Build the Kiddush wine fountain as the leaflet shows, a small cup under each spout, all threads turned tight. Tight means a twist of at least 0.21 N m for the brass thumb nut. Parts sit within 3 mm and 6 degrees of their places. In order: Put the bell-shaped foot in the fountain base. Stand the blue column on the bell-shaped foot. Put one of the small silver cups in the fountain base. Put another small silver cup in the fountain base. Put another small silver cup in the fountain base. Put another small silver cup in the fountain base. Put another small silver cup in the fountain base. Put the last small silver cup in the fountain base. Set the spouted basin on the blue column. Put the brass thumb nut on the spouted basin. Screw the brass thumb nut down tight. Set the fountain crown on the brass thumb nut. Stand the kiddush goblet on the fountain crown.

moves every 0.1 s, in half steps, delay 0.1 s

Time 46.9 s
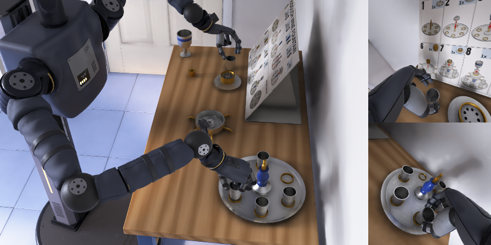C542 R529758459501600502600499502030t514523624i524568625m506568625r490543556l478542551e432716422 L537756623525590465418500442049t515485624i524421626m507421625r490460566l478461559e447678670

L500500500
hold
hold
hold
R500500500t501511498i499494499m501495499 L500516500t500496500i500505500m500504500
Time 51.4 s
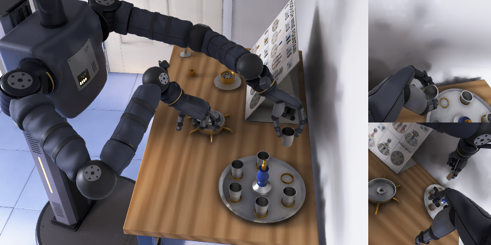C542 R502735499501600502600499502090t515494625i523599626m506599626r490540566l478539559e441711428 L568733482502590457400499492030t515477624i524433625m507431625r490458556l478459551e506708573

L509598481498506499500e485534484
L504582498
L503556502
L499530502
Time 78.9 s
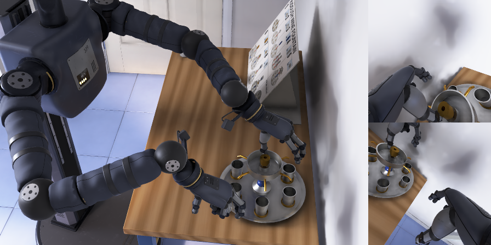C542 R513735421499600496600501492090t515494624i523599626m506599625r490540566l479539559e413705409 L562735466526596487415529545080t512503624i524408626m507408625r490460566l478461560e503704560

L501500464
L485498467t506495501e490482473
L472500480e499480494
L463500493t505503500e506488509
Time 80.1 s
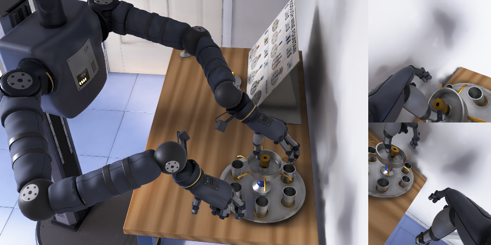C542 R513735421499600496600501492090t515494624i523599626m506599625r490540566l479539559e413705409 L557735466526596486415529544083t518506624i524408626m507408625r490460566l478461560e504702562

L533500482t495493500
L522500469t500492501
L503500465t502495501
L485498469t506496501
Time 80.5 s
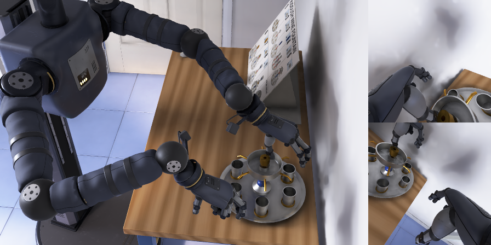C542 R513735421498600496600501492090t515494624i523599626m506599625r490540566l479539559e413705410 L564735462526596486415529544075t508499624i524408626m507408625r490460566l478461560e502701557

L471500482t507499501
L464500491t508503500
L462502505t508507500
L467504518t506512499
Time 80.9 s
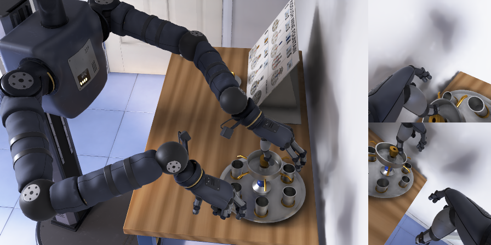C542 R513735421498600496600501492090t515494624i523599626m506599625r490540566l479539559e413705409 L559735459526595486416530545064t514487625i524408626m507408625r490460566l478461560e501701554

L482504531t502514499e516502536
L499502536t497513499
L514500532t495508499
L525502523t494503500
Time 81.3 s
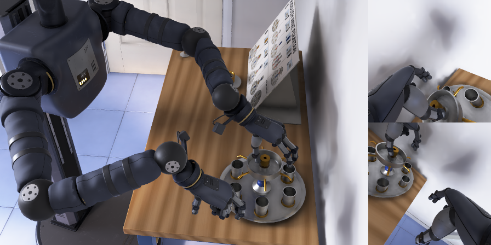C542 R513735421499600496600501492090t515494624i523599626m506599625r490540566l479539559e413705409 L555735464526595486415530544080t521503624i524408626m507408625r490460566l478461560e504701560

L530500510t494499500
L534500497t494495501
L533502482t496492501
L524502470t500490501
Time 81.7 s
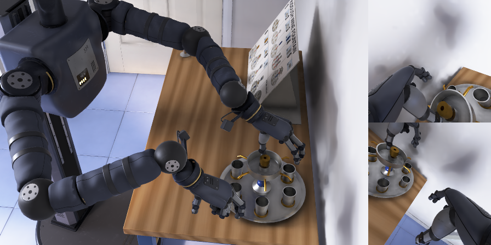C542 R513735421499600496600501492090t515494624i523599626m506599625r490540566l479539559e413705410 L561735465526596486415529544084t511507623i524408626m507408625r490460566l478461560e504701561

L503500465t503490501
L485498467t506492501
L470498476t508496501
L463500490t509501501
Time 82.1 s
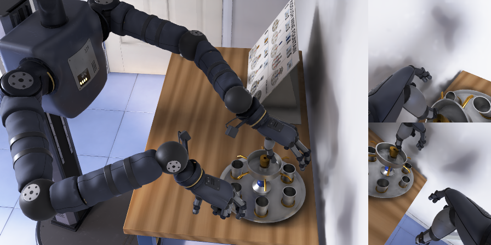C542 R513735421498600496600501492090t515494624i523599626m506599625r490540566l479539559e413705410 L562735460526596486415529545069t509492624i524408626m507408625r490460566l478461560e501700554

L463502507t508506500
L469504519t505510500
L483502530t500511499e515502533
L498502533t496511499
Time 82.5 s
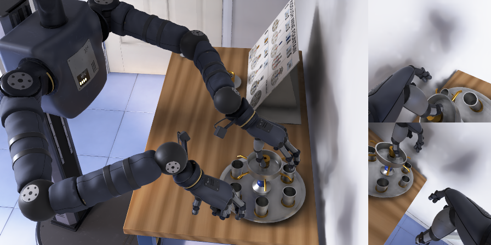C542 R513735421499600496600501492090t515494624i523599626m506599625r490540566l479539559e413705409 L555736460526596486416530545070t521494625i524408626m507408625r490460566l478461560e502702557

L515500531t494507499
L525502523t492503500
L533502512t491499500
L537502500t491495500
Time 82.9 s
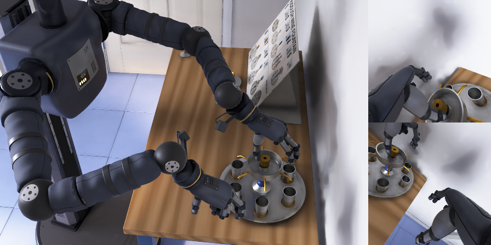C542 R513735421499600496600501492090t515494624i523599626m506599625r490540566l479539559e413705409 L557735465526596486415529544084t520507623i524408626m507408625r490460566l478461560e504702562

L536502484t493490501
L525502469t499490501
L504500464t502492501
L485498469t504495501
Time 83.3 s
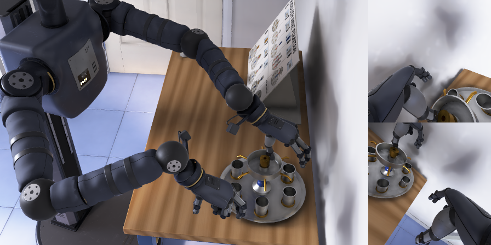C542 R513735421498600496600501492090t515494624i523599626m506599625r490540566l479539559e413705410 L564736462526596487415529544075t508498624i524408626m507408625r490460566l478461560e502701557

L470498480t507498501
L463500493t508502500
L462502505t508507500
L467502518t505512500e513502529
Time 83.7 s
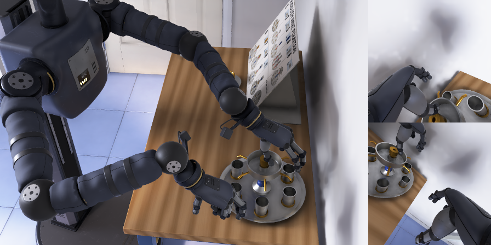C542 R513735421498600496600501492090t515494624i523599626m506599625r490540566l479539559e413705409 L558735459526595486416530545063t515486625i524408626m507408625r490460566l478461560e501701554

L482502529t501515499
L499502536t497514499
L514504532t495510499
L527502524t492506499
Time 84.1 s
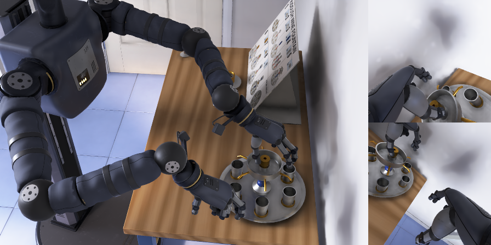C542 R513735421499600496600501492090t515494624i523599626m506599625r490540566l479539559e413705409 L555736464526596486415530544079t522502624i524408626m507408625r490460566l478461560e504702560

L532500511t492500500
L536500499t492496500
L533502482t494492500
L522502469t499490501
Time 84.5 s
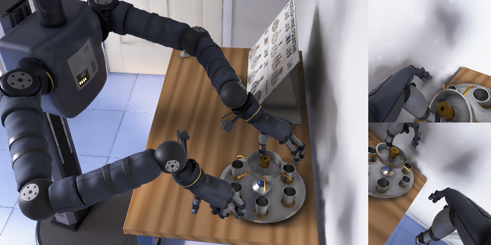C542 R513735421499600496600501492090t515494624i523599626m506599625r490540566l479539559e413705409 L561736465526596486415529544084t511507623i524408626m507408625r490460566l478461560e504702561

L503500465t502492501
L489498467t505494501
L491498471t508496501e488488469
L499498477t509500501e488486472
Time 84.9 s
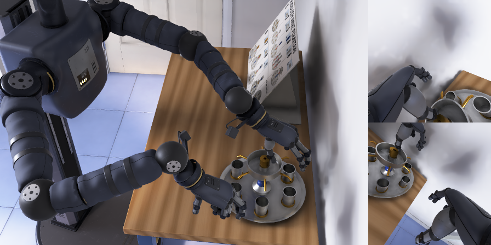C542 R513735421498600496600501492090t515494624i523599626m506599625r490540566l479539559e413705409 L563736459526596486415529545071t508494624i524408626m507408625r490460566l478461560e501701554

L502500487t507502500e493490483
Lt502503500
Lt499503500
hold
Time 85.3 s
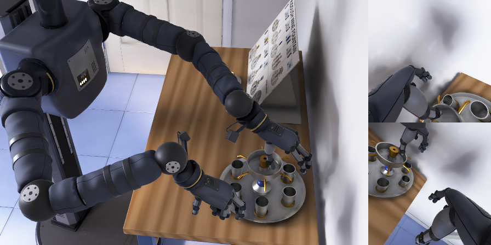C542 R513735421498600496600501492090t515494624i523599626m506599625r490540566l479539559e413706409 L563736457526596486415529544074t517497624i524408626m507408625r490460566l478461560e499698550

hold
hold
L480500508
L462500515e518498533
L462500522e520494537
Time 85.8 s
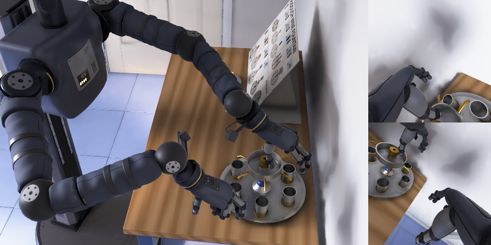C542 R513735421498600496600501492090t515494624i523599626m506599625r490540566l479539559e413705409 L561736457526596486415529544075t515498624i524408626m507408625r490460566l478461560e500699552

L468500526e517502535
L484500533t495507499e516504536
L500500534t494507499
L515502533t493506499
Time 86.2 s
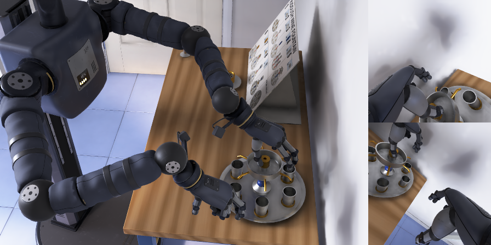C542 R513735421499600496600501492090t515494624i523599626m506599625r490540566l479539559e413705409 L555736461526595486415530544072t520495625i524408626m507408625r490460566l478461560e504699559

L526502526t492502499
L533500512t492498500
L537500497t495496500
L529500481t500496501
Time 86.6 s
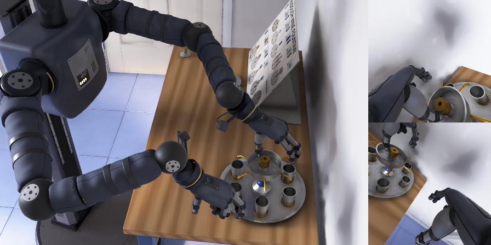C542 R513735421499600496600501492090t515494624i523599626m506599625r490540566l479539559e413705409 L559736467526596486415529544080t512503623i524408626m507408625r490460566l478461560e505699563

L520500472t503497501
L517498480t505497501
L517498490t507497501
L512500497t507498500
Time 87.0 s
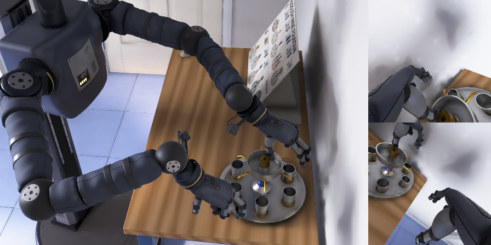C542 R513735421498600496600501492090t515494624i523599626m506599625r490540566l479539559e413705409 L564736463526596486415529544076t510499624i524408626m507408625r490460566l478461560e503698557

Lt502500500
Lt499501500
hold
L499496502t499496500i500503500m500504500
L500484500i500504500m500505500
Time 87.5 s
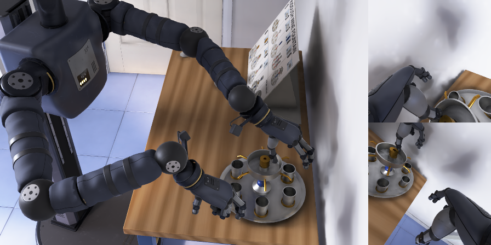C542 R513735421498600496600501492090t515494624i523599626m506599625r490540566l479539559e413705409 L565736462526596486415529544075t516498625i524408626m507408625r490460566l478461560e502698555

L499470502500496500500t500496500i500504500m500505500
L488478503501486506500t500496500i500504500m500505500
L475494507503476512500t500496500i500504500m500505500
L470506508503470517500t500496500i500504500m500505500e490478476
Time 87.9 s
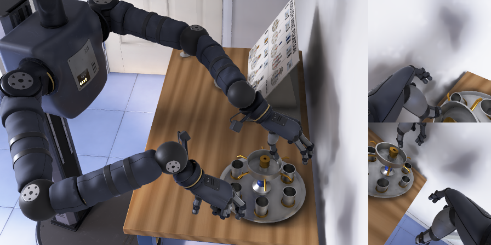C542 R513735421498600496600501492090t515494624i523599626m506599625r490540566l479539559e413705409 L565732463525596487413528541065t515494625i524413626m506414625r490460566l478461560e502696555

L471506509503468517500t500496500i500505500m500505500e489474475
L473504510504466515500t500496500i500505500m500505500e485478467
L471506509505466516500t500496500i500505500m500505500
L471504509504468515500t500496500i500505500m500505500
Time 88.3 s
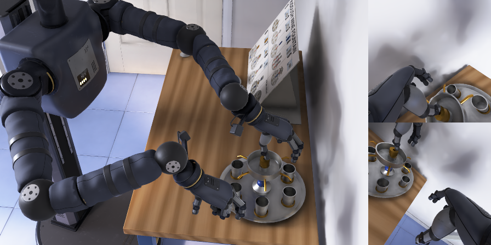C542 R513735421498600496600501492090t515494624i523599626m506599625r490540566l479539559e413705409 L558734465516599494403517520054t515489625i524419626m506421625r490460566l478461560e500692549

L471506509503468517500t500496500i500505500m500505500
L473506510503468517500t500496500i500506500m500505500
L474508508504470515500t500496500i500506500m500505500
L484514505503482510500t500495500i500506500m500505500
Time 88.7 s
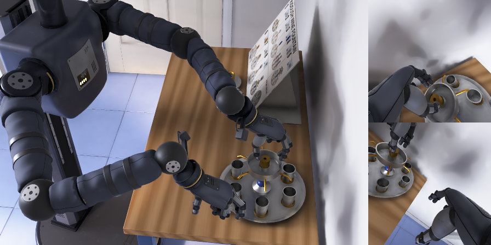C542 R513735421498600496600501492090t515494624i523599626m506599625r490540566l479539559e413705409 L552735467504600499400504496043t515484625i524426626m506427625r490460566l478461560e495691542

L493522503t500495500i500506500m500505500
L499522502t500495500i500506500m500505500
L502514501t500495500i500506500m500505500
L500506500t500495500i500506500m500505500
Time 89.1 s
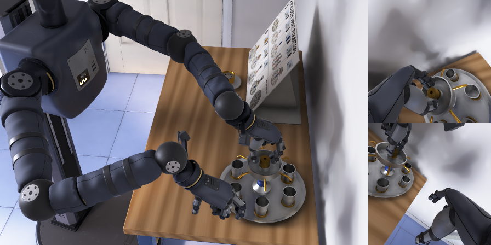C542 R513735421498600496600501492090t515494624i523599626m506599625r490540566l479539559e413705409 L549739467500600500401500488030t515478625i524433626m506433625r490460566l478461560e493693540

Lt500495500i500506500m500505500
Lt500494500i500502500m500505500
L500500500t500493498i499505498m500503498
Lt501482494i498511496m499508496r500500497l501500498
Lt503471489i497516494m499513493
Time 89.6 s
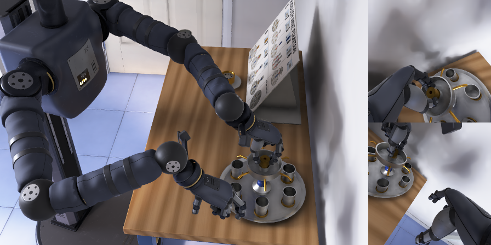C542 R513735421498600496600501492090t515494624i523599626m506599625r490540566l479539559e413705409 L549739468500600500401500488021t515474625i525437626m506438626r490460566l478461560e493693540

Lt503469488i497516493m499514493r500500497l501500497
Lt504469488i497518493r500500497
Lm500514494r500500497l500500498
L500496500500504500500i496517494r500500497l500500498
